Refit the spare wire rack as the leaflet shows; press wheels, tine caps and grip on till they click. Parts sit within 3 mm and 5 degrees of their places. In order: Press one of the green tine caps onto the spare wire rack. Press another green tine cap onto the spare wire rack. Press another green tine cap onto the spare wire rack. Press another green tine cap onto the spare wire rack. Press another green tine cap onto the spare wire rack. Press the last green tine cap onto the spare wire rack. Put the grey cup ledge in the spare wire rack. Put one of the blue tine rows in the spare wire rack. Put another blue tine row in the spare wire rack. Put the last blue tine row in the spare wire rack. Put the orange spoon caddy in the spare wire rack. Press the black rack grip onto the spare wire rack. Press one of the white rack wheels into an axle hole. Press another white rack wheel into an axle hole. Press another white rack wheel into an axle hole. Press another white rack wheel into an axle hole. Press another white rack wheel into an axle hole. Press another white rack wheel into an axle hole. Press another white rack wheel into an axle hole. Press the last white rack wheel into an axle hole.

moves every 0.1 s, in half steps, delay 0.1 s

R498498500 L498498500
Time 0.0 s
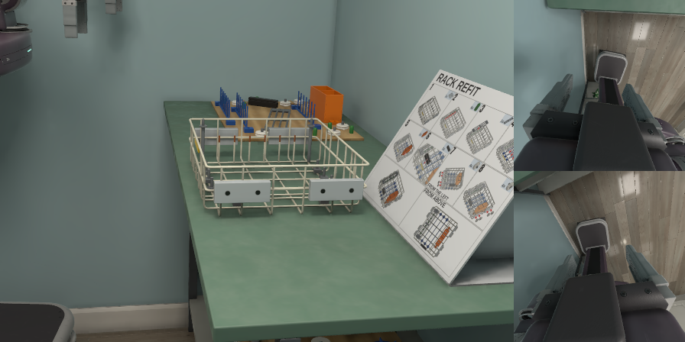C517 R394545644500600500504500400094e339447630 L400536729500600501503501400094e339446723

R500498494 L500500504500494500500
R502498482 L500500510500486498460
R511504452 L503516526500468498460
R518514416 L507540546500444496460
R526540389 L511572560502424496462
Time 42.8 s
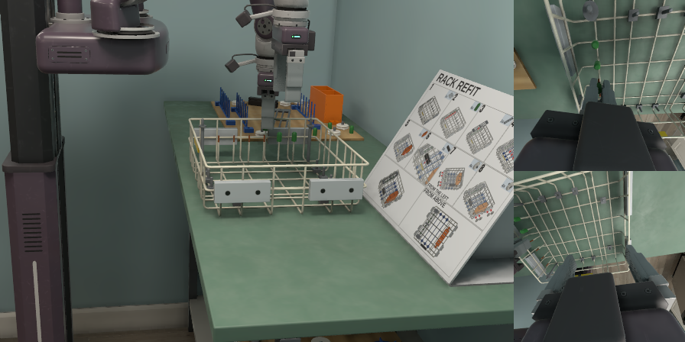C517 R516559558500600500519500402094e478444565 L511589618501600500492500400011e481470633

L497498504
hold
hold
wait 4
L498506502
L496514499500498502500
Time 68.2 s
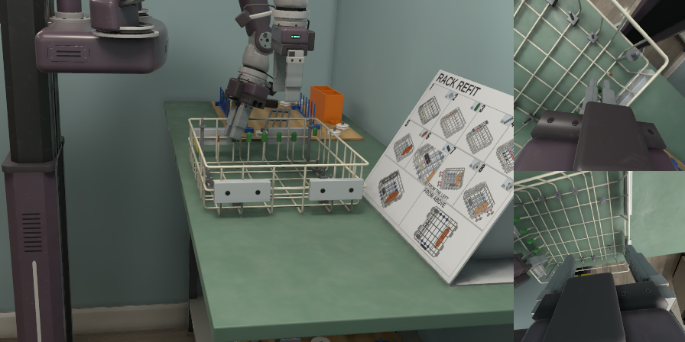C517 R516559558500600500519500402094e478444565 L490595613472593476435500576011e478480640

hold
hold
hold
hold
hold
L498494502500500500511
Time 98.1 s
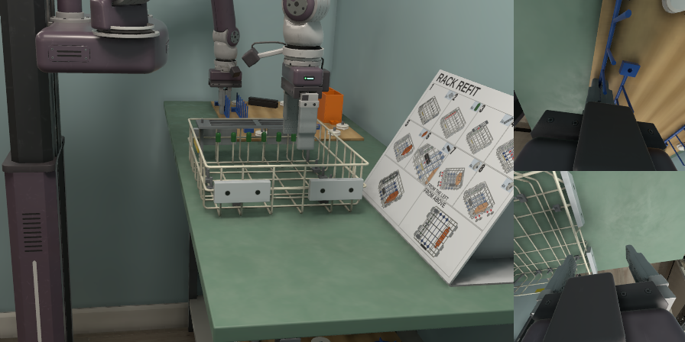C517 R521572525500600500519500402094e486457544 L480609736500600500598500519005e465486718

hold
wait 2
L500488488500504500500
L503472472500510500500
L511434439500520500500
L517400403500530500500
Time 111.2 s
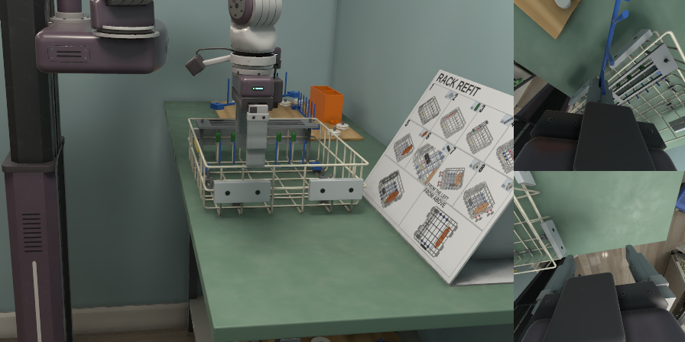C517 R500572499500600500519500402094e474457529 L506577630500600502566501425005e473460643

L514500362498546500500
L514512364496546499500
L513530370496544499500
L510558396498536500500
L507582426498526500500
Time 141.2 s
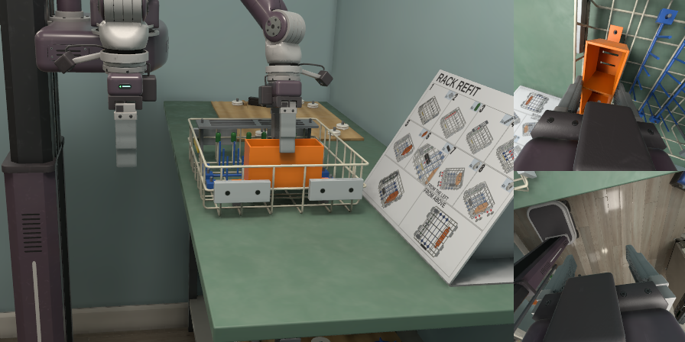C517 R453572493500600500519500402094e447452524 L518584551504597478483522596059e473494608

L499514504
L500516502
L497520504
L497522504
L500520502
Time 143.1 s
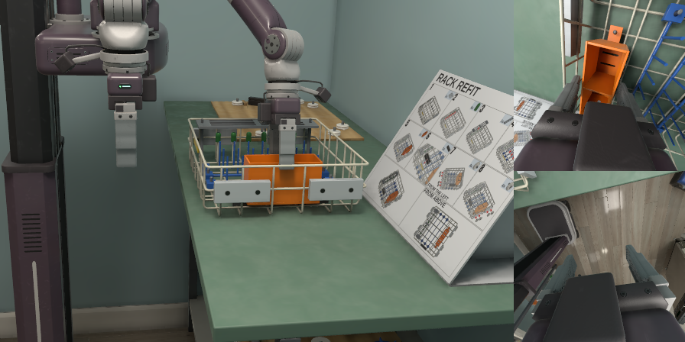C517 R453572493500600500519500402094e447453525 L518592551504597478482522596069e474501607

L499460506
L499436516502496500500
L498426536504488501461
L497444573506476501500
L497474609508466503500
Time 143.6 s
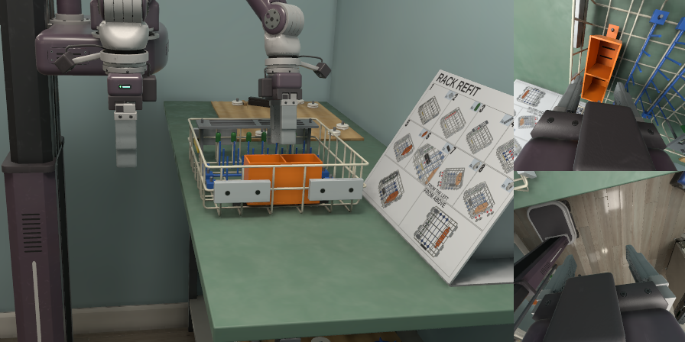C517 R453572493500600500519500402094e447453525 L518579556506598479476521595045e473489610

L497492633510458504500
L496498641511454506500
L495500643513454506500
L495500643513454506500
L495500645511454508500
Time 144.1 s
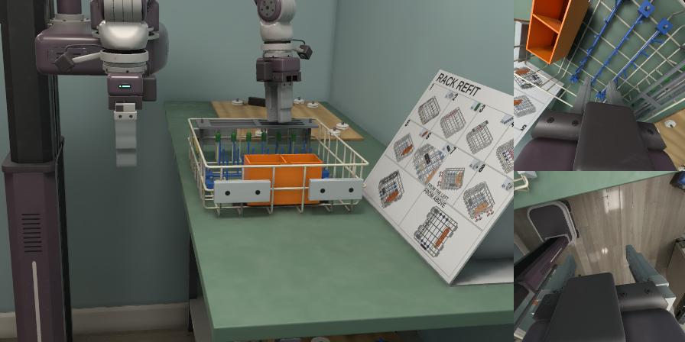C517 R453572493500600500519500402094e447453525 L517577590508599490441513580030e473471624

L493500645511454508500
L493500645510452510500
L493500645508452510500
L493498643507454507500
L494500641505454507500
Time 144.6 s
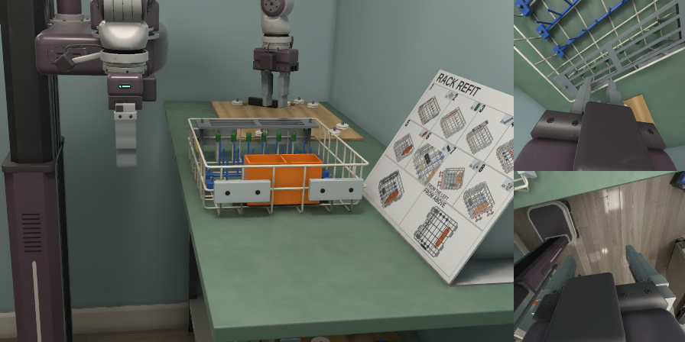C517 R453572493500600500519500402094e447453525 L515577627503600498413503549030e476464641

L494500641503454505500
L494500641504454503500
L494500641504452501500
L496498641504452501500
L496500641502454500500
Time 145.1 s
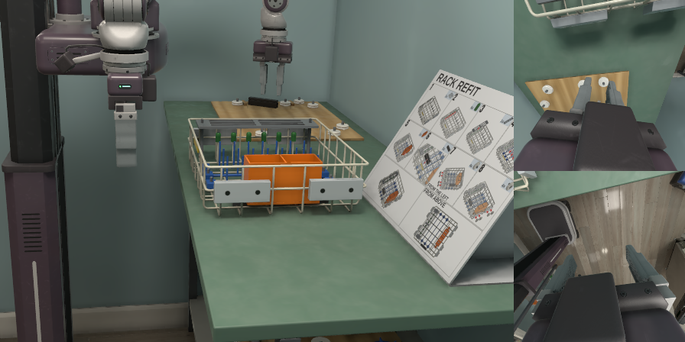C517 R453572493500600500519500402094e447453524 L513577663501600500400501509030e477461662

L496500641502454498500
L498500642500454498500
L498500642499454496500
L498500642499454494500
L496500639497452491500
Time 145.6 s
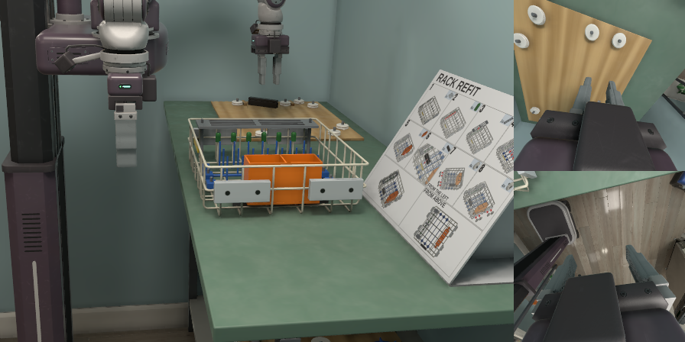C517 R453572493500600500519500402094e447453524 L512578700503600498405502468030e475462684

L498498640495452491500
L498498640495454493500
L498500642495454493500
L498502642493454493500
L498516640493454493500
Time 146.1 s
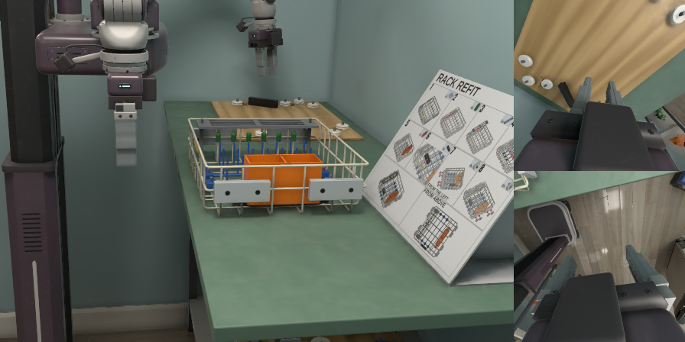C517 R453572493500600500519500402094e447453524 L512577736511599495427505431030e470469705

L498536638491454492500
L498564630491458494500
L498586615493462495500
L498588579497474495500
L499576542499486496500
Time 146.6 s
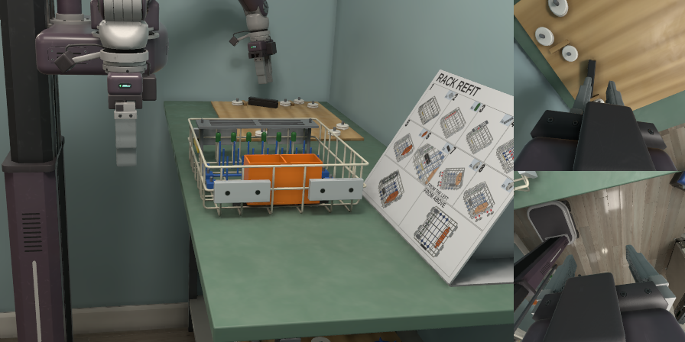C517 R453572493500600500519500402094e447453524 L511592768517598492457500410030e467493725

L499544518
L499518504502496498500
hold
hold
hold
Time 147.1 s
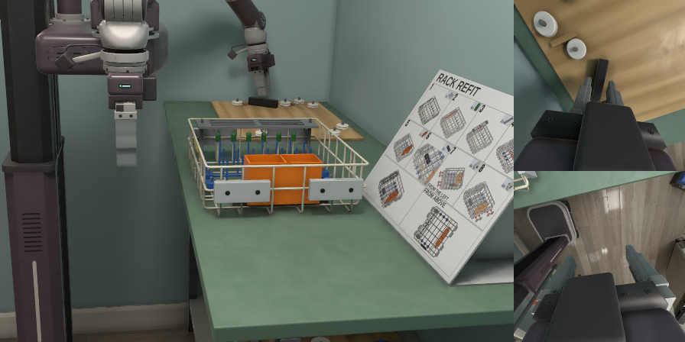C517 R453572493500600500519500402094e447453524 L511600771519598492462500408030e466507728

hold
hold
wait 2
L498498498
L499498496
hold
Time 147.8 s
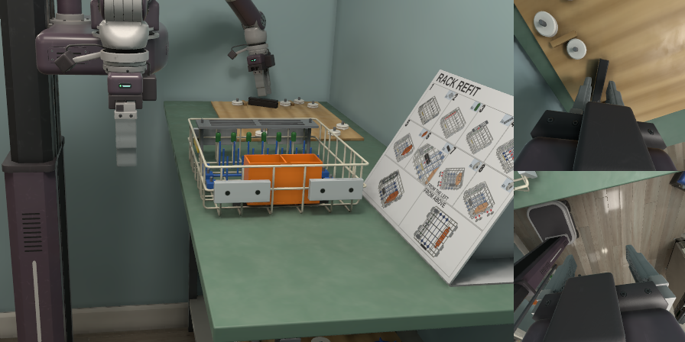C517 R453572493500600500519500402094e447453524 L511600771519598493462501408030e466507728

hold
hold
L498516498500502500500
L496532497
L496534497500502500500
L498526500
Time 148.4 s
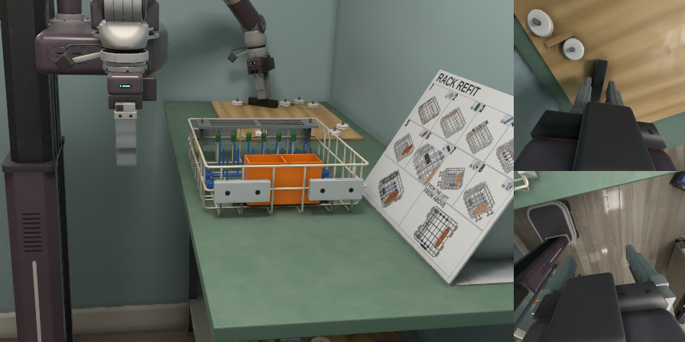C517 R453572493500600500519500402094e447453524 L511604771519598492461500408030e466510728

L498514500
hold
hold
hold
L500498500500500500470
hold
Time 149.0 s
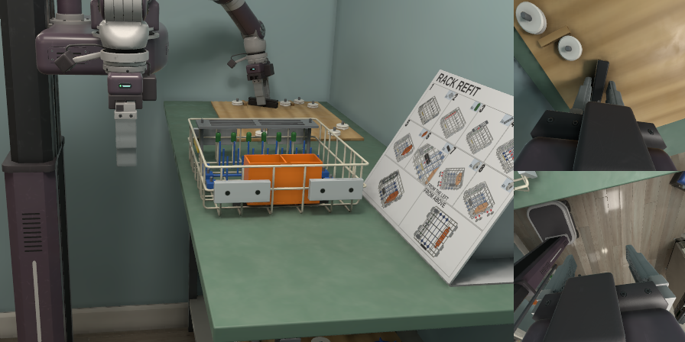C517 R453572493500600500519500402094e447453524 L511607771519598492460500408030e466513728

hold
hold
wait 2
L498488500
L499470496
L498432486502502500500
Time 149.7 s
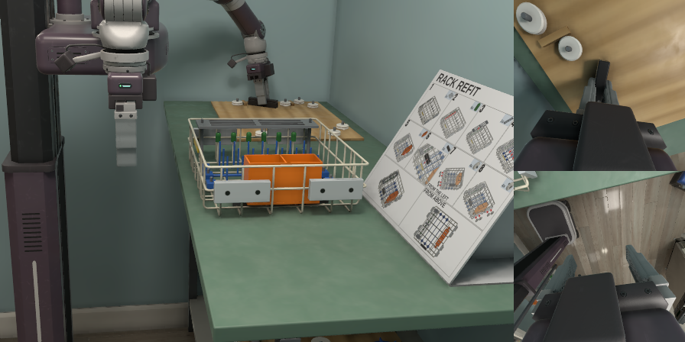C517 R453572493500600500519500402094e447453524 L511607771519598492460500408017e466513728

L496400467502506502500
L494378430501510506500
L490378393502516511500
L490404370504520513500
L490438362502520513500
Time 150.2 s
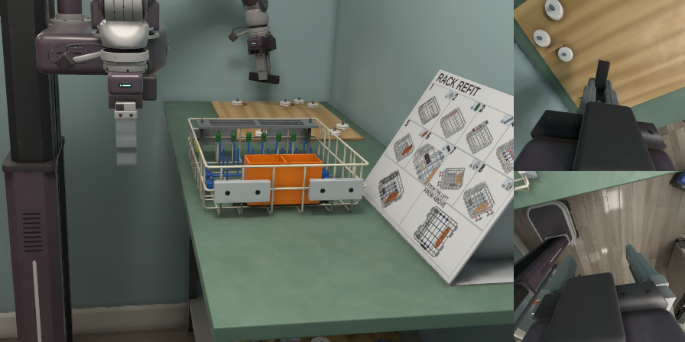C517 R453572493500600500519500402094e447453524 L510582758516599495454502411017e467482720

L488472362502520513500
L490490362504522513500
L489498364504522511500
L489500364504520511500
L489500364505520509500
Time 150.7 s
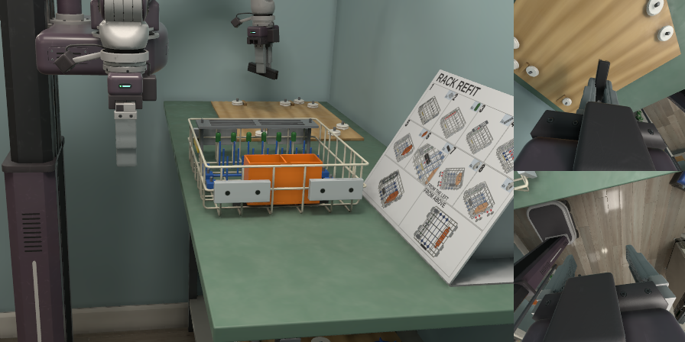C517 R453572493500600500519500402094e447453524 L509574722505600498438501421017e470463698

L492498362503522507500
L492500362501522504500
L492500362500520502500
L492500362498520500500
L494498363496520499500
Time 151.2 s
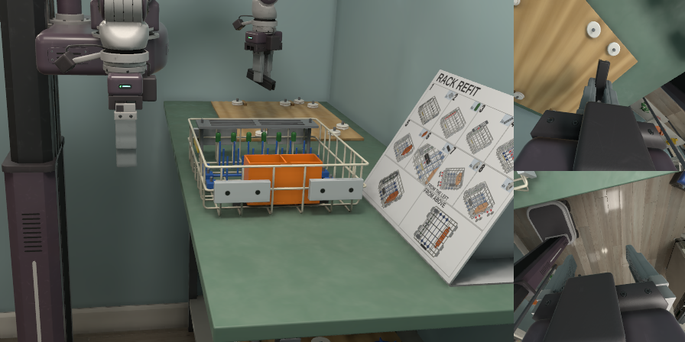C517 R453572493500600500519500402094e447453524 L507574686500600502425501434017e472458676

L492500362496522501500
L494500363496522501500
L494500361492520499500
L494498361488520498500
L494498363486522498500
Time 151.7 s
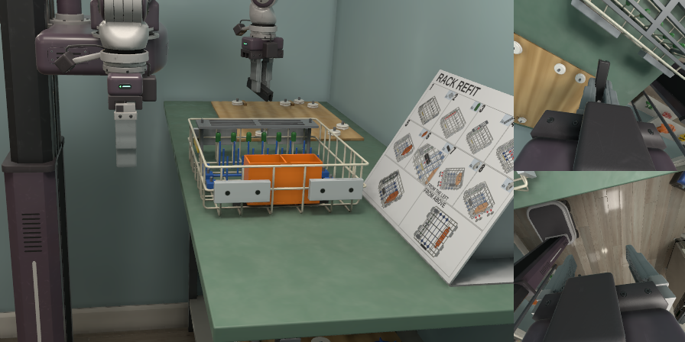C517 R453572493500600500519500402094e447453524 L507574649501600500414501450017e472457655

L494500361486522498500
L494500359486520498500
L495498357485520495500
L496498359485520495500
L496498363485520495500
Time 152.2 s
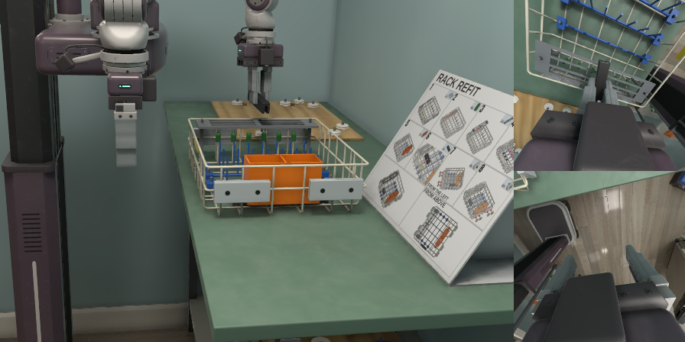C517 R453572493500600500519500402094e447453525 L506574612503600490406499467017e469460637

L495498375487520496500
L494498393489516496500
L496496432492510497500
L498498467
L500498490496502499500
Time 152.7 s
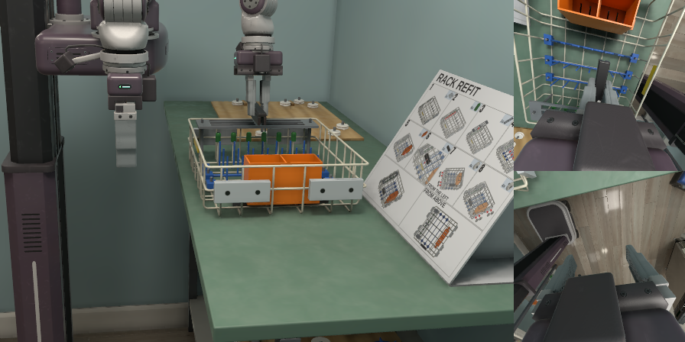C517 R453572492500600500519500402094e447453525 L505574583504598482402501481017e467466624

hold
L500498502
hold
hold
hold
hold
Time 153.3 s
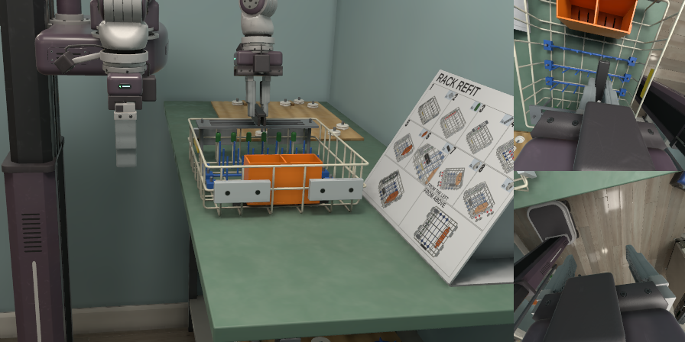C517 R453572493500600500519500402094e447453525 L505574582504598480402501482017e467466624

L499500504
hold
L499498504
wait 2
B499500500
B491500500
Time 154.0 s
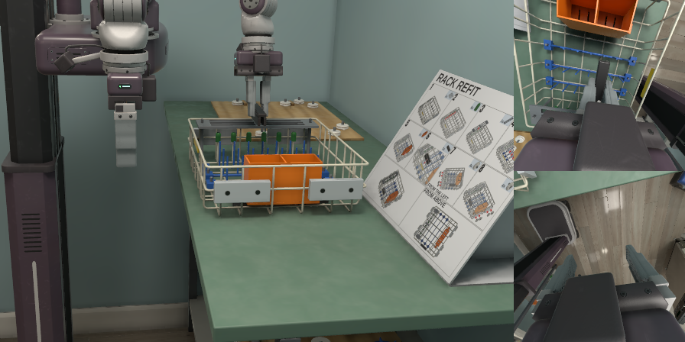C517 R453572493500600500519500402094e447453525 L505574582504598480402501482017e467466624

B476499500
B461498500
B450498500
B446499500
B449499500
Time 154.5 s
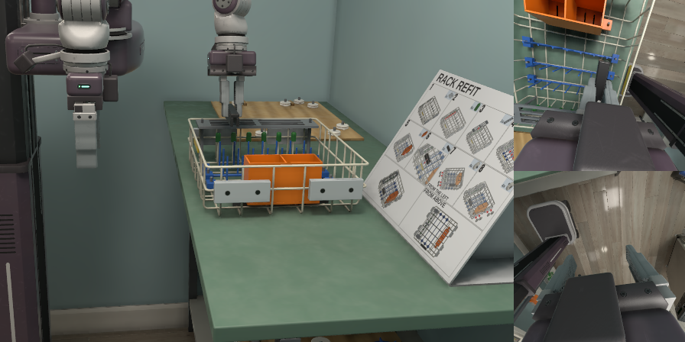C517 R435572489500600500519500402094e432453521 L488574578504598480402501482017e453466621

B460498500
B475499500
hold
hold
hold
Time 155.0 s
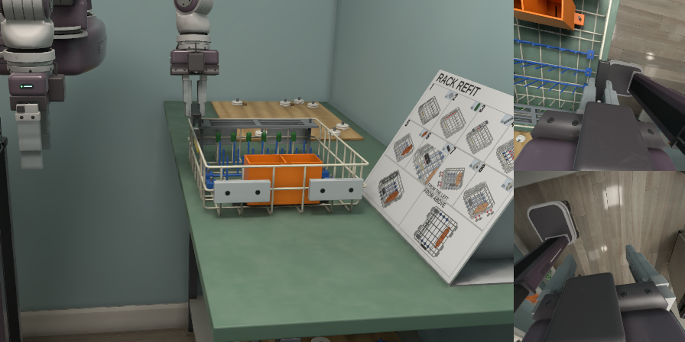C517 R421572485500600500519500402094e415453518 L473574575505598480402501482017e436467617

hold
hold
hold
hold
hold
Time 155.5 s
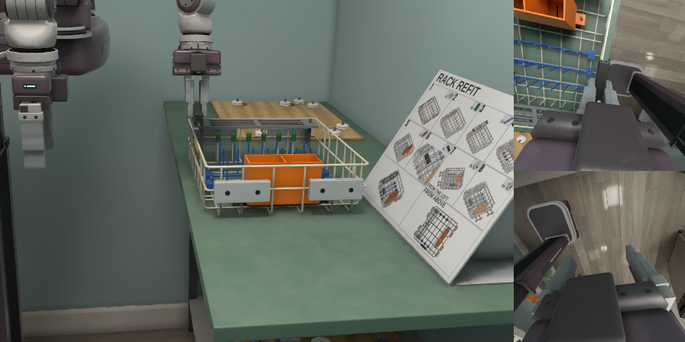C517 R421572486500600500519500402094e415453518 L473574575504598480402501482017e436466617

hold
hold
L500516498
L501530496
L500532498498498500500
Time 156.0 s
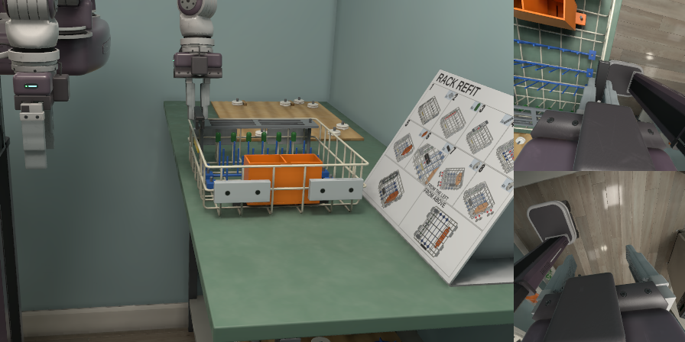C517 R422572486500600500519500402094e415453518 L474577575504598480402500482017e437467617

L500524500
L498514502
hold
hold
hold
hold
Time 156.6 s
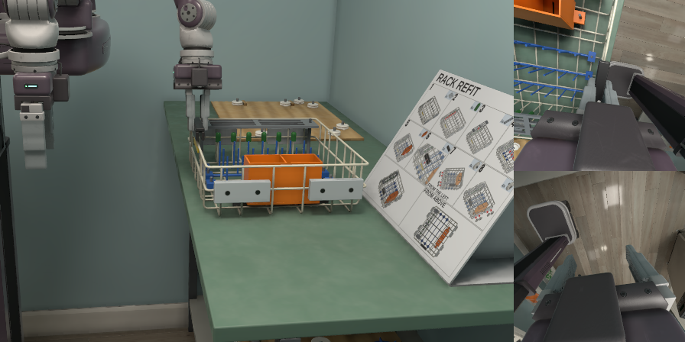C517 R422572486500600500519500402094e415453518 L474581574504598479402500481017e438471615

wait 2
L498504502502502500500
L496510501
L496514499
L498518500
L500520502
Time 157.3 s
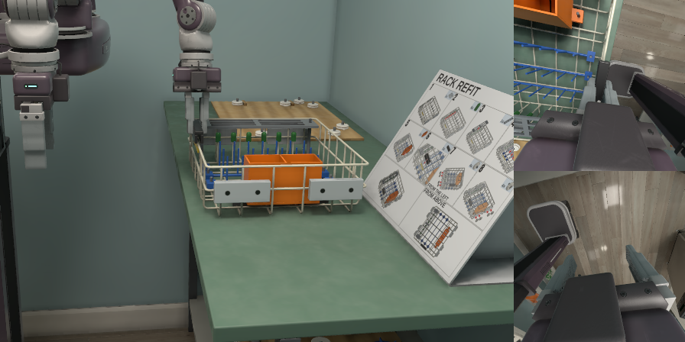C517 R422572486500600500519500402094e415453518 L474583574504598480402500482017e438473614

L500520502
L498520502
L498518502
L500512502
L500516502
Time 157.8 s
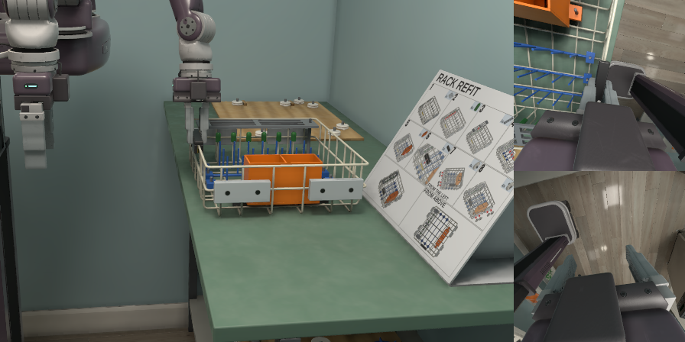C517 R422572486500600500519500402094e415453518 L474588574504598480402501482017e440476613

hold
hold
L499508504
L497500504
L499496504
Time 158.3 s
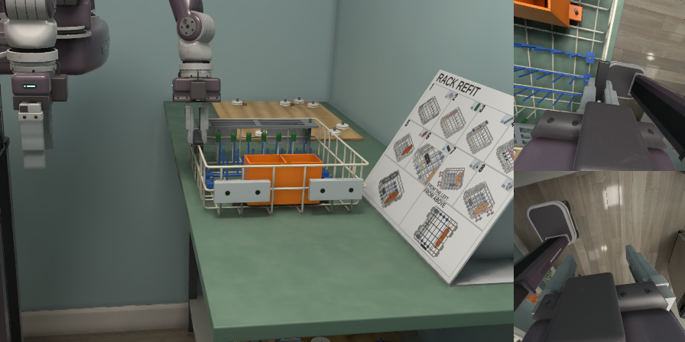C517 R421572486500600500519500402094e415453517 L474588574504598480402501482017e440477613

L499494504
hold
hold
hold
hold
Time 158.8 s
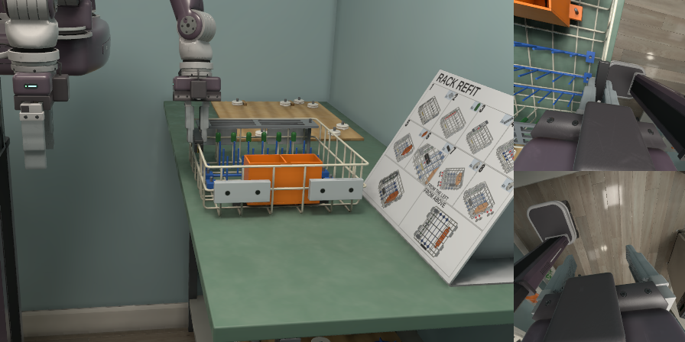C517 R422572486500600500519500402094e415453518 L474587574504598480402500482017e440476614

hold
L498496502
L498494502
hold
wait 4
L500486502
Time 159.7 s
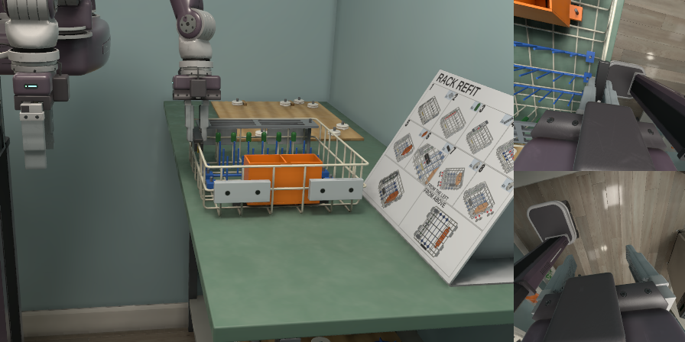C517 R422572486500600500519500402094e415453518 L474587574504598480402500482017e439475614

L500472502
L498470502
L498474502
hold
L500494502
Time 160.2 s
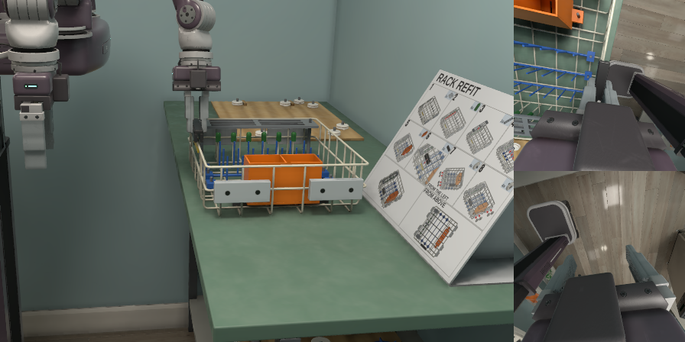C517 R422572486500600500519500402094e415453518 L474582574504598480402501482017e438472615

hold
hold
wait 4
L500504502
L500510502
L498516502
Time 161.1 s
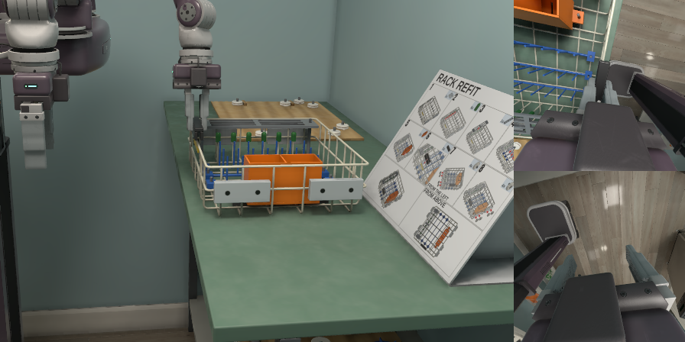C517 R422572486500600500519500402094e415453518 L474581574504598480402500482017e438471615

L498518502
L498520502
L500520500
L500520500
L500518502
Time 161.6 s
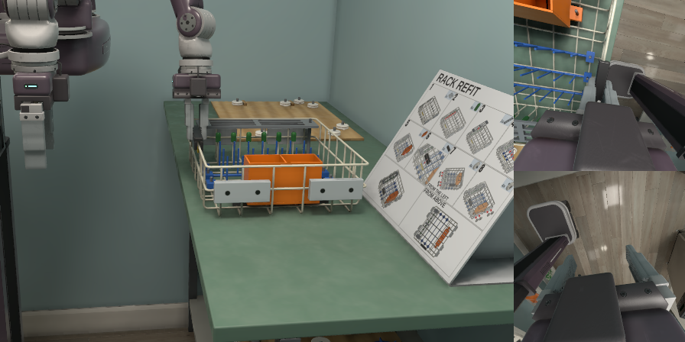C517 R422572486500600500519500402094e415453518 L474587574504598480402500482017e439475614

L500514502
L498520502
hold
L498518502
L498510502
